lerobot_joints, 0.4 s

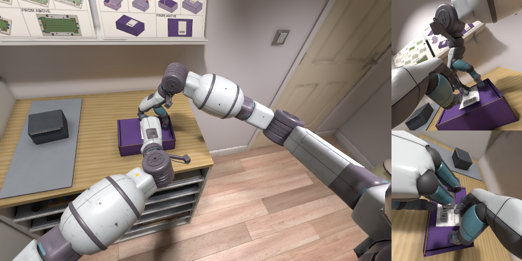R joints 93 16 -64 80 63 -80 3, 800 85 980, -11 -18 -98, 61 77 -21, 57, tips 21 18 153, 32 94 154, 6 97 154. L joints 79 53 -71 127 -7 -65 80, 738 131 1020, 64 -6 -76, -76 7 -65, 16, tips 22 -39 152, 30 -75 154, 5 -75 154. Torso joints 468. Base. Camera 227 276 1630, 55 -39 -74, -44 -89 14
{"right_j1.pos": 93.4, "right_j2.pos": 16.3, "right_j3.pos": -63.9, "right_j4.pos": 79.9, "right_j5.pos": 63.2, "right_j6.pos": -80.1, "right_j7.pos": 3.4, "right_grip.pos": 48, "right_thumb_x.pos": 21.3, "right_thumb_y.pos": 18.5, "right_thumb_z.pos": 153.1, "right_index_x.pos": 32.0, "right_index_y.pos": 94.4, "right_index_z.pos": 154.4, "right_middle_x.pos": 5.7, "right_middle_y.pos": 97.1, "right_middle_z.pos": 154.2, "left_j1.pos": 78.8, "left_j2.pos": 53.4, "left_j3.pos": -71.3, "left_j4.pos": 126.5, "left_j5.pos": -6.6, "left_j6.pos": -65.1, "left_j7.pos": 80.0, "left_grip.pos": 13, "left_thumb_x.pos": 21.6, "left_thumb_y.pos": -39.0, "left_thumb_z.pos": 152.3, "left_index_x.pos": 30.1, "left_index_y.pos": -75.2, "left_index_z.pos": 154.3, "left_middle_x.pos": 5.5, "left_middle_y.pos": -75.3, "left_middle_z.pos": 154.2, "t1.pos": 468.0, "forward.pos": 0.0, "left.pos": 0.0, "turn_left.pos": 0.0}

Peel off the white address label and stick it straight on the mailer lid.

{"right_j1.pos": 93.5, "right_j2.pos": 15.5, "right_j3.pos": -65.0, "right_j4.pos": 78.1, "right_j5.pos": 62.5, "right_j6.pos": -80.7, "right_j7.pos": 3.3, "right_grip.pos": 57, "right_thumb_x.pos": 21.4, "right_thumb_y.pos": 18.4, "right_thumb_z.pos": 153.1, "right_index_x.pos": 28.5, "right_index_y.pos": 116.2, "right_index_z.pos": 154.3, "right_middle_x.pos": 5.1, "right_middle_y.pos": 98.3, "right_middle_z.pos": 155.0, "left_j1.pos": 78.8, "left_j2.pos": 64.0, "left_j3.pos": -69.3, "left_j4.pos": 131.5, "left_j5.pos": -2.5, "left_j6.pos": -60.2, "left_j7.pos": 80.9, "left_grip.pos": 12, "left_thumb_x.pos": 21.5, "left_thumb_y.pos": -40.3, "left_thumb_z.pos": 153.3, "left_index_x.pos": 30.1, "left_index_y.pos": -74.6, "left_index_z.pos": 154.3, "left_middle_x.pos": 5.5, "left_middle_y.pos": -75.4, "left_middle_z.pos": 154.2, "t1.pos": 466.7, "forward.pos": 0.1, "left.pos": 0.0, "turn_left.pos": 0.0}
